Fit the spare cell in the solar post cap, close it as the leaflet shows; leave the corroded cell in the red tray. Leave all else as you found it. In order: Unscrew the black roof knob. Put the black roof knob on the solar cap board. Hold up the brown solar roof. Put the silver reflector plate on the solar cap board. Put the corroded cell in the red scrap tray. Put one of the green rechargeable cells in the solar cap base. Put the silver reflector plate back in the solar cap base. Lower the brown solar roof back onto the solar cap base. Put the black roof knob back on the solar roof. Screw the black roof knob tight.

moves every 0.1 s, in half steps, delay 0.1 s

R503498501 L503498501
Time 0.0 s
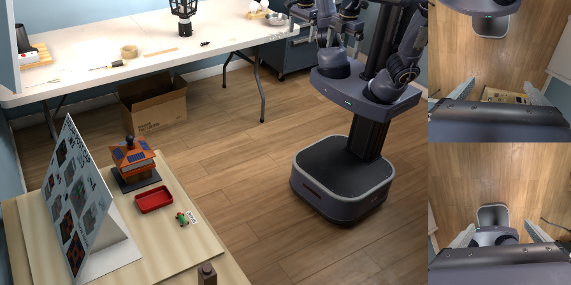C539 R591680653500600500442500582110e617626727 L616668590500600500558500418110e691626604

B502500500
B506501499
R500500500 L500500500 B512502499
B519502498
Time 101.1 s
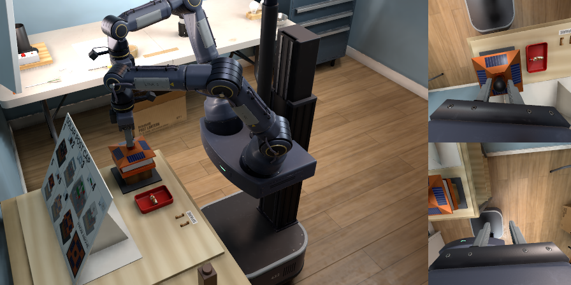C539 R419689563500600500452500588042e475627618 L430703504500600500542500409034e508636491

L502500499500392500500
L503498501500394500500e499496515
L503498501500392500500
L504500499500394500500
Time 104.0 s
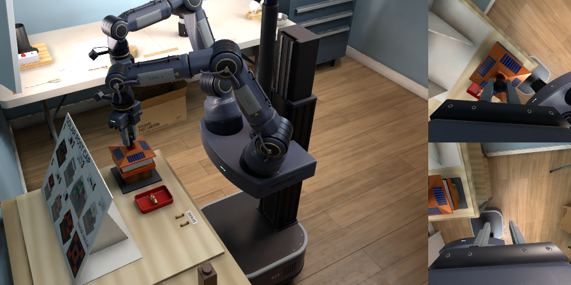C539 R419689563500600500452500588042e475627618 L431703504500600499554500584025e508632508

L502498499502608499500
L502498499502608499500
L502498499500606500500
L502498499500606500500
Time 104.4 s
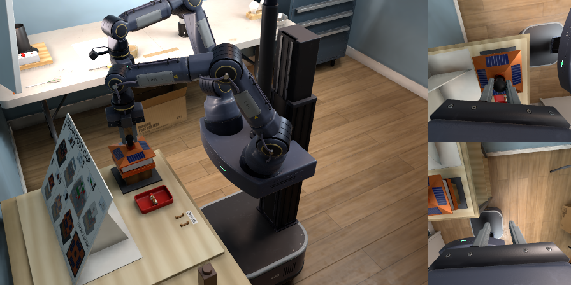C539 R419689563500600500452500588042e475627618 L430703504500600500599500517025e508633502

L502498499500610500500
L502498499500608500500
L502498499500608500500
L502498499500606500500
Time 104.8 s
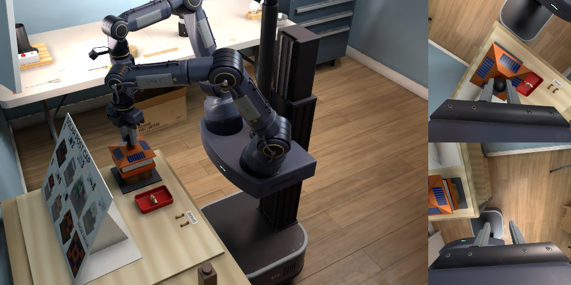C539 R419689563500600500452500588042e475627618 L430703504500600500580500440025e508634497

L502498499500608500500
L502498499500606500500
L502498499500610500500
L502498499500608500500
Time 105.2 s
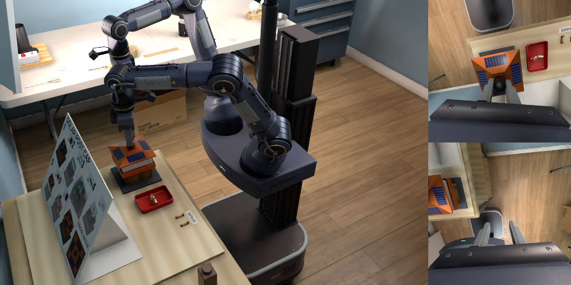C539 R419689563500600500452500588042e475627618 L430703504500600500501500400025e508636491

L502498499500608500500
L502498499500610500500
L502498499500610500500
L502498499500610500500
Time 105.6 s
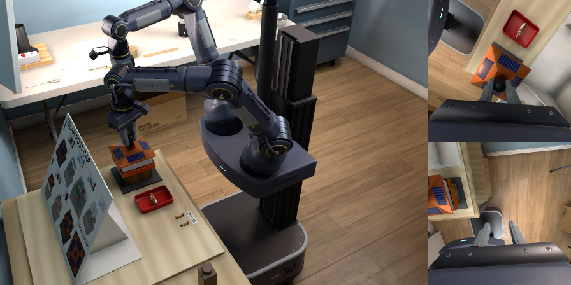C539 R419689563500600500452500588042e475627618 L431703504500600500435500424025e507638488

L502498499500610500500
L502498499500606500500
L502498499500606500500
L502498499500608500500
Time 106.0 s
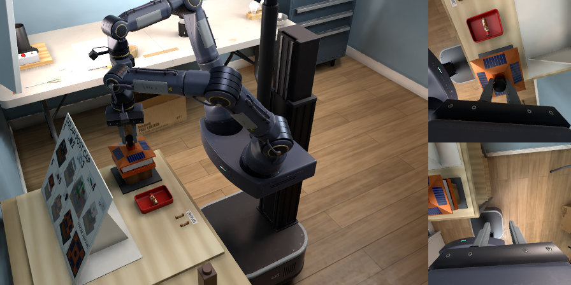C539 R419689563500600500452500588042e475627618 L431703504500600500400500506025e506641483

L502498499500610500500
L502498499500606500500
L502498499500608500500
L502498499500608500500
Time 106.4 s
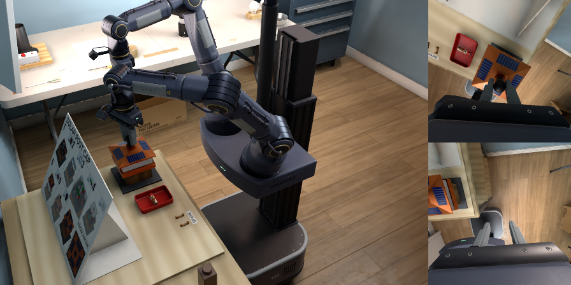C539 R419689563500600500452500588042e475627618 L431704504500600500437500577025e505644479

L502498499500604500500
L502498499500584500500
L502498499500560500500
L502498499500550500500e494514487
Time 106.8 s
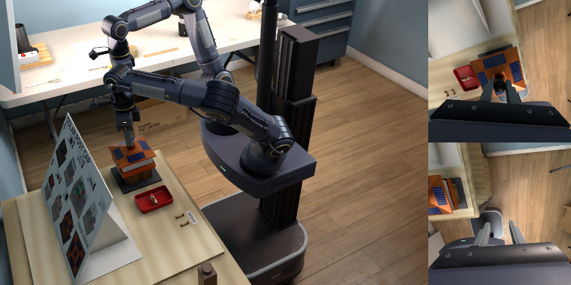C539 R419689563500600500452500588042e475627618 L431704504500600500495500600025e504646476

L503498501500548500500e488524477
L503498501500536500510e484532472
L502498499500518500509
hold
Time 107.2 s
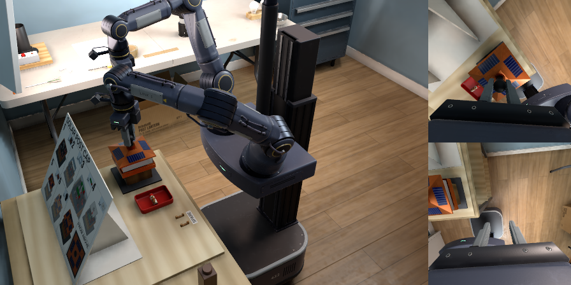C539 R419689563500600500452500588042e475627618 L431704504500600500529500596025e502650472

hold
hold
hold
L503498501500476500500
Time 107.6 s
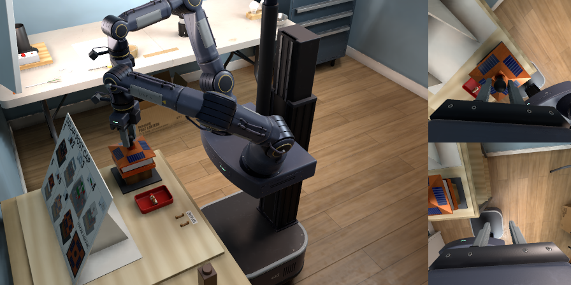C539 R419689563500600500452500588042e475627618 L430703504500600500531500595035e501651471

L503498501500432500500
L503498501501402502500
L503498501501394502500
L503498501500394500500e504490513
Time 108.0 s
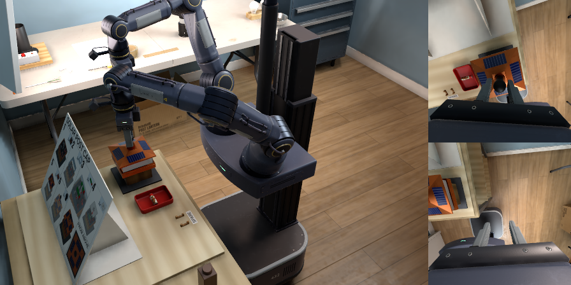C539 R419689563500600500452500588042e475627618 L431703504500600500478500598034e502648473

L503498501500390500500
L502498499500390500500
L502498499500392500500
L502500499500392500500
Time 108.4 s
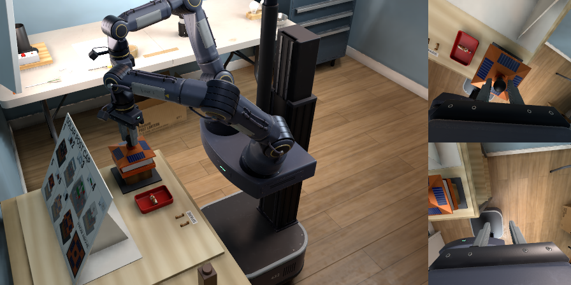C539 R419689563500600500452500588042e475627618 L431703504500600500414500550034e504645477

L503498501500392500500
L503498501500394500500
L502498499500394500500
L502498499500390500500
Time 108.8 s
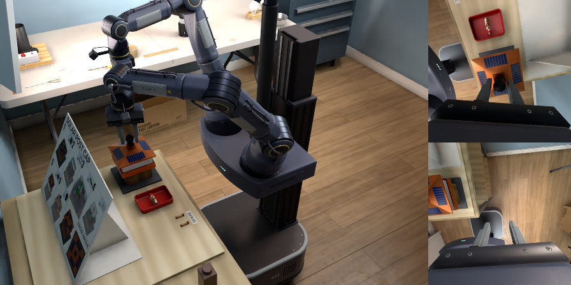C539 R419689563500600500452500588042e475627618 L430703504500600500404500471034e505642481

L503498501500392500500
L503500501500392500500e503490514
L502500499500392500500
L502498499500394500500
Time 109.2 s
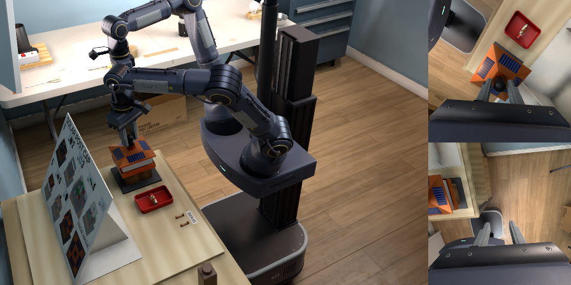C539 R419689563500600500452500588042e475627618 L430704504500600500465500406034e506638486

L503498501500392500500
L503498501500392500500
L502498499500392500500
L502498499498392501500
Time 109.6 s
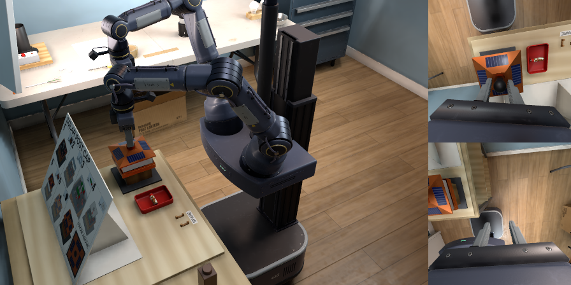C539 R419689563500600500452500588042e475627618 L430703505500600500535500406034e507637490

L502498499498394501500
L503500501501394502500
L502498499501392502500
L504498499500392500500e501498515
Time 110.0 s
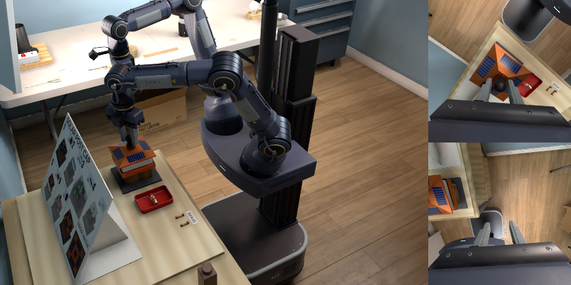C539 R419689563500600500452500588042e475627618 L430703504500600500596500471034e508634496

L502498499500392500500
L502500499500390500500
L503498501500392500500
L503500501500394500500
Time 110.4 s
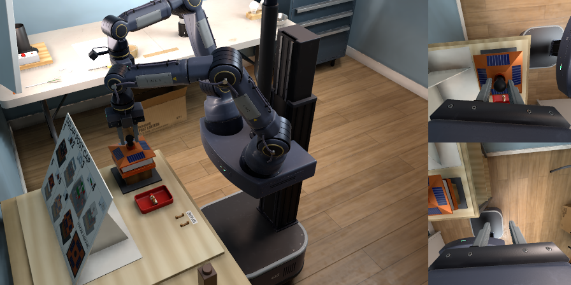C539 R419689563500600500452500588042e475627618 L430703504500600500591500542034e508634499

L503500501501394502500
L502498499501402502500
L502496499500420500500
L502498499500432500500
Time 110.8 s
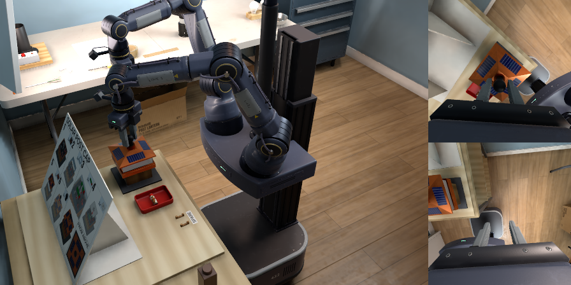C539 R419689563500600500452500588042e475627618 L430703504500600500538500592034e508633504

L504500501500442500493e496498539
L504500499500464500500
L503498501498486501500e498500524
hold
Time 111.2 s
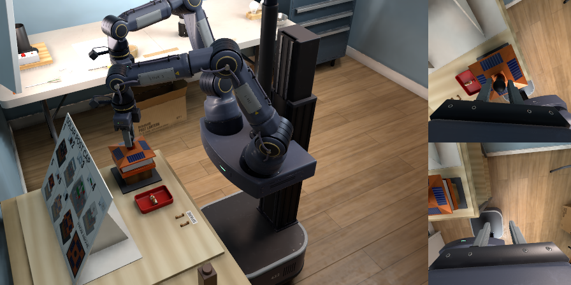C539 R419689563500600500452500588042e475627618 L431703504500600500504500600034e508632510

L502498499
L502498499500500500493
hold
hold
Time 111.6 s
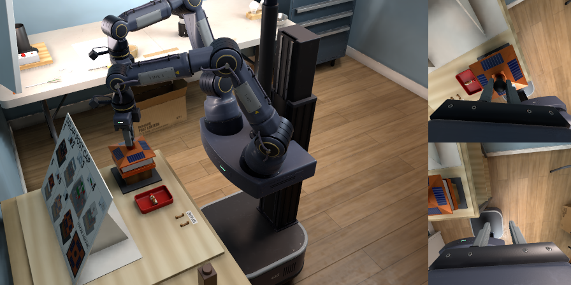C539 R419689563500600500452500588042e475627618 L431703504500600500503500600025e508632512

hold
L502498499500546500493
L502498499500592500504
L502498499500608500500
L502498499500608500500
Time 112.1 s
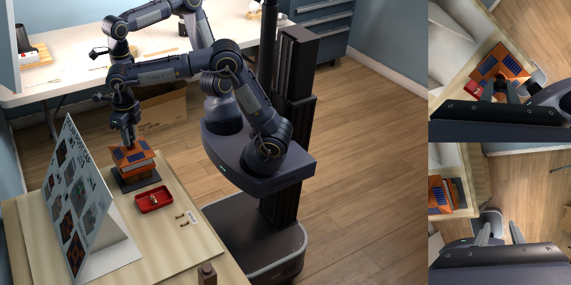C539 R419689563500600500452500588042e475627618 L431703504500600499555501584025e508632508

L502498499502606499500
L502498499502606499500
L502500499500608500500
L502500499500608500500
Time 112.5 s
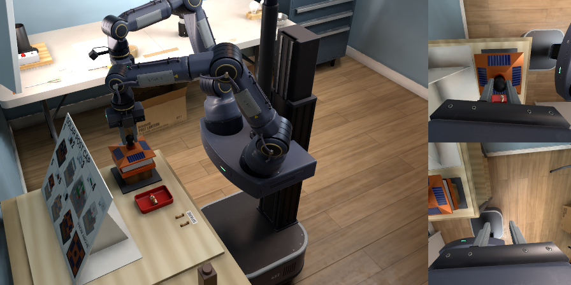C539 R419689563500600500452500588042e475627618 L431703504500600500596500528025e508633504

L502498499500608500500
L502498499500606500500
L502498499500608500500
L502498499500610500500
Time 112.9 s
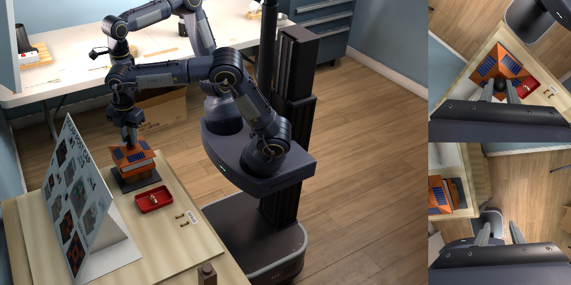C539 R419689563500600500452500588042e475627618 L430703504500600500586500448025e508634498

L502500499500606500500
L502500499500606500500
L502498499500606500500
L502498499500608500500
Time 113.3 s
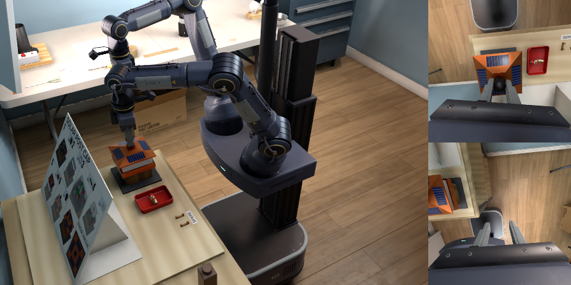C539 R419689563500600500452500588042e475627618 L430704504500600500522500402025e508635494

L502498499500610500500
L502498499498606501500
L502500499498606501500
L502500499500610500500
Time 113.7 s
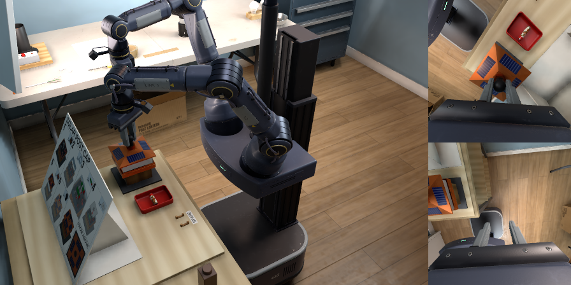C539 R419689563500600500452500588042e475627618 L430704504500600500435500424025e507638488

L502500499500606500500
L502498499500608500500
L502498499500608500500
L502500499500608500500
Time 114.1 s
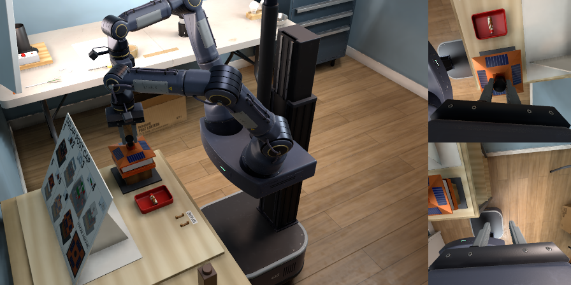C539 R419689563500600500452500588042e475627618 L431704504500600500400500495025e506640484

L502498499500608500500
L502498499500610500500
L502498499500610500500
L502498499500608500500
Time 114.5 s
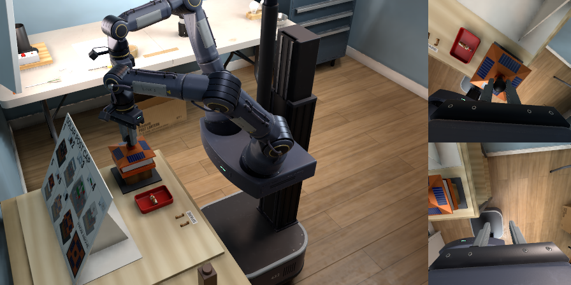C539 R419689563500600500452500588042e475627618 L431704504500600500421500562025e505642481

L502500499500610500500e492520475
L502500499500602500500
L503500501500564500500
L504500501500524500500
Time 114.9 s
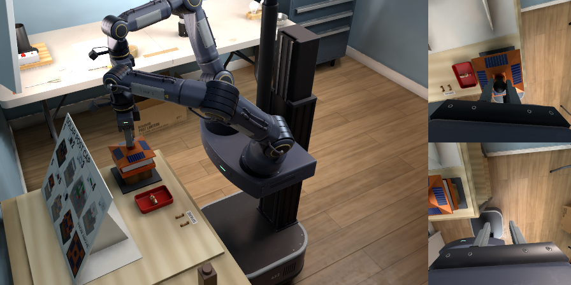C539 R419689563500600500452500588042e475627618 L430704504500600500485500599026e504646476

hold
hold
L504500501500502500511
hold
hold
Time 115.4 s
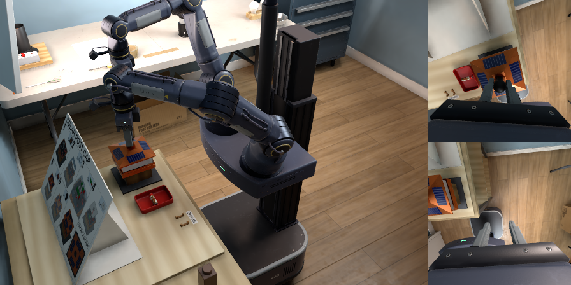C539 R419689563500600500452500588042e475627618 L430704504500600500489500599025e504646476

hold
L502496499500500500524
L502482499
L503464501
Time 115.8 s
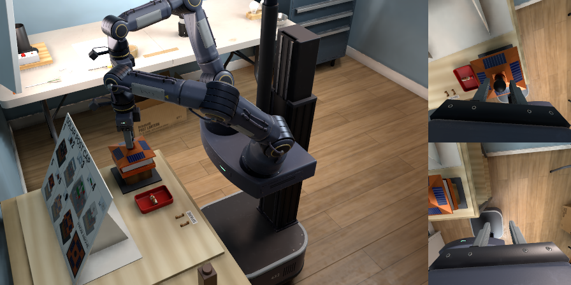C539 R419689563500600500452500588042e475627618 L431703504500600500489500599058e504646476

L508442499
L516428492
L542440475
L569460460
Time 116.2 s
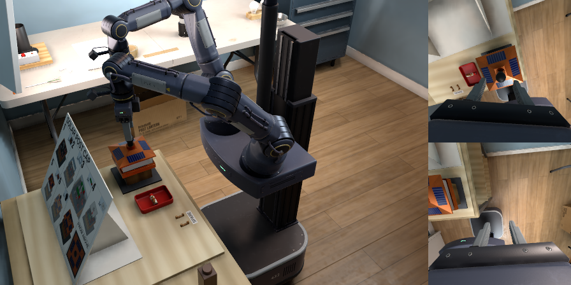C539 R419689563500600500452500588042e475627618 L433691503500600500490500599060e509642477

L583472451
L583476451
L579480452
L571482459
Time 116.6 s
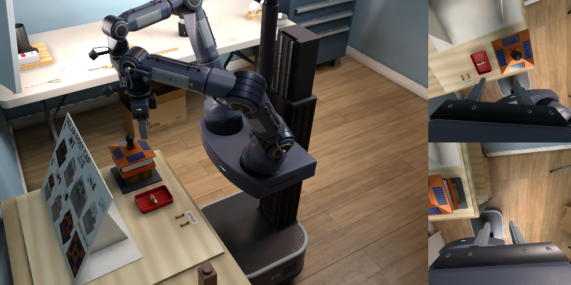C539 R419689563500600500452500588042e475627618 L448685494500600499489500599060e523637473

L553486470
L535490480
L518494492
hold
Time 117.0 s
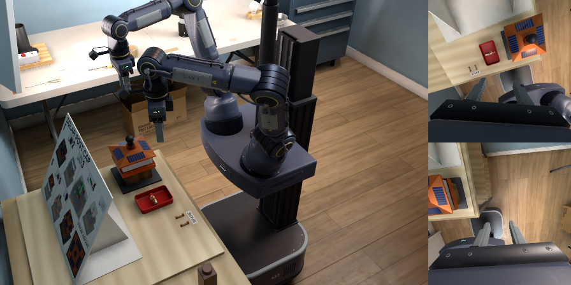C539 R419689563500600500452500588042e475627618 L460682487500600500489500599060e537633473

hold
hold
hold
hold
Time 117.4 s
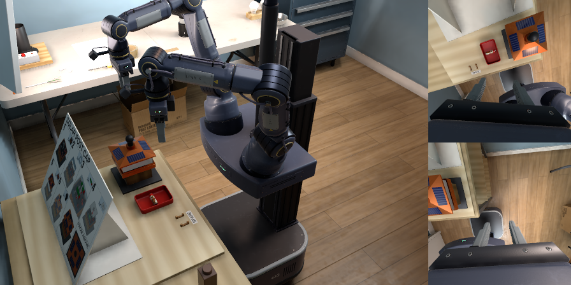C539 R419689563500600500452500588042e475627618 L460682486500600500490500599060e537633473

hold
hold
hold
hold
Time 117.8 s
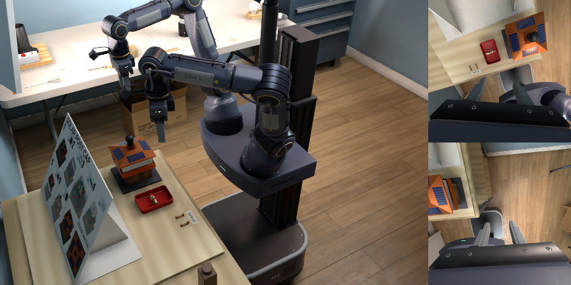C539 R419689563500600500452500588042e475627618 L460682486500600500489500599060e537633473

hold
hold
hold
hold
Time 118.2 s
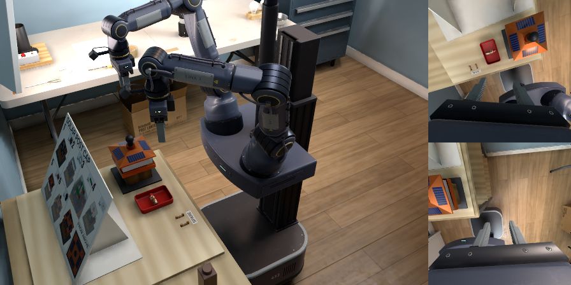C539 R419689563500600500452500588042e475627618 L460682486500600500489500599060e537633473

done
